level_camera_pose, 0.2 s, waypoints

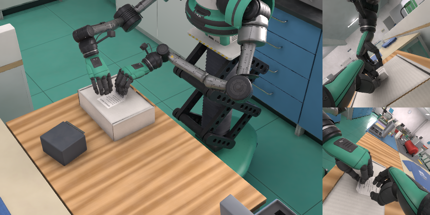R -214 1020 1368, 8 100 3, 46 -1 -89, 20, tips 15 29 124, 21 64 126, 4 64 126, -12 64 122, -27 67 109. L -162 1042 1385, -44 86 -27, 72 51 46, 0, tips 15 -42 124, 21 -54 125, 4 -52 124, -12 -50 120, -27 -52 109. Base. Camera 1144, 0 63 77, 100 0 0
R446755592508600503546499411020t500500500i500500500m500500500r500500500l500500500 L459760596456586473572551546000t500500500i500500500m500500500r500500500l500500500 B500500500

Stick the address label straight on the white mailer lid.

R448755591508600503546499411020t500500501m500500499 Lt500491497i499506498m500502500r500499500l499501500
